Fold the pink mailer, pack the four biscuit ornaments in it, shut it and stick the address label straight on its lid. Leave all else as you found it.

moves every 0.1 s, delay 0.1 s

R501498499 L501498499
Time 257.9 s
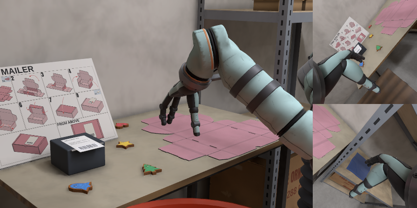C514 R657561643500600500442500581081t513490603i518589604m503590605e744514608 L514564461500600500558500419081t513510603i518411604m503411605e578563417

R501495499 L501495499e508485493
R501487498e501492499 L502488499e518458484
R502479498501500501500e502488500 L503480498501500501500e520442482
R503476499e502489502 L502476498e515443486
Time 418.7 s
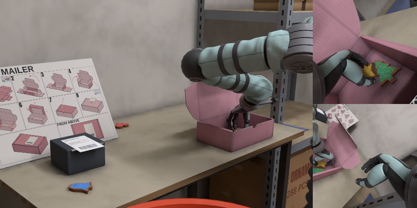C514 R608559629478598500410480538029t513518604i518560605m503560605e708516598 L574612602500600500552500415043t512492604i518437605m503435605e529544540

Lt500501500i500494500m501494500
Li500494500
Lt501500500
hold
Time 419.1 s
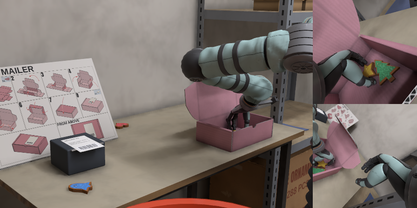C514 R608559629478598500410480538029t513518604i518560605m503560605e708516598 L574612602500600500552500415050t512493604i518431605m503429605e529544540

Lt500499500i500499500
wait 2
L500475500m500500501
L499452498m500501500
L492449491m500501500
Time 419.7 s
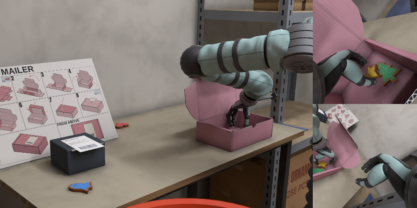C514 R608559629478598500410480538029t513518604i518560605m503560605e708516598 L574605603500600501552500415050t513492604i518430605m503428606e528541540

L484456483
L473472473
L464488466t500501500i500499500m500499500
L460496463500502500500
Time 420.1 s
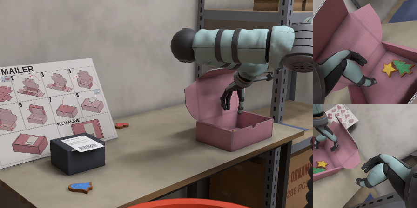C514 R608559629478598500410480538029t513518604i518560605m503560605e708516598 L565590594500600501552501415050t513492604i518430605m504429605e521529530

L459498462500504500500t500502500i500498500m500498500
L460498462499506500500
L461498463499507500500t500502500i500498500m500498500
L461498464499507500500t500502500i500498500
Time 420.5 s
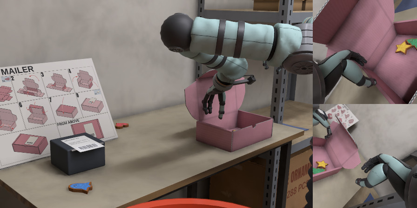C514 R607559628478598500410480538029t513518604i518560605m503560605e708516598 L546590577500600501545501411053t513493604i518428605m503427605e514518505

L460497466500508500500t500502500i500498500m500498500
L457498478500508500500t500503500i500498500m500498500
L454499494499507500500i500498500m500498500
L455499514500507500500t500503500i500497500m500498500
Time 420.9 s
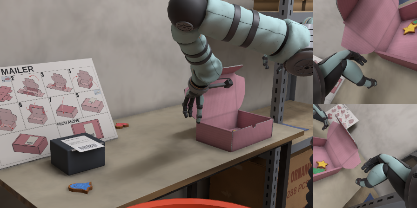C514 R608559628478598500410480538029t513518604i518560605m503560605e708517598 L527590566500600500534500406058t512496604i518426605m503425605e518504486

L458500529500508500500m500498500
L462502537500508500500t500502500i500498500m500498500
L464503539501508501500t500502500i500498500m500498500
L464505538501508501500t500503500i500498500m500497500e494525534
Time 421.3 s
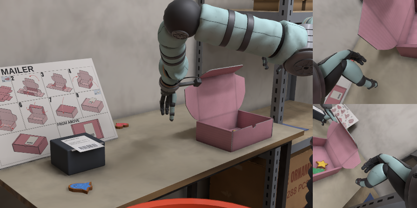C514 R607559629478598500410480538029t513518604i518560605m503560605e708517598 L508591579501600500523500403063t512498604i518423605m503423605e516509490

L464506538500508501500i500498500e497525539
L465505539500508501500t500502500i500498500m500497500e499533543
L469505537500507501500
L483504522501504501500m500499500
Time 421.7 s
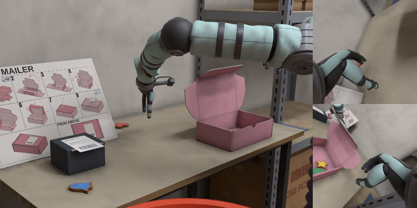C514 R608559629478598500410480538029t513518604i518560605m503560605e709516598 L491594596501600500511499401069t512501604i518420605m503420605e514521506

L497500507501502501500
hold
hold
hold
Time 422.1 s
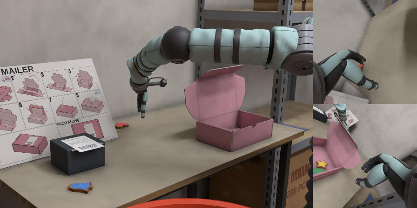C514 R607559629478598500410480538029t513518604i518560605m503560605e709516598 L488595600500600500508500400069t512502604i518420605m503419605e515526512

hold
L502499501
L503498500
hold
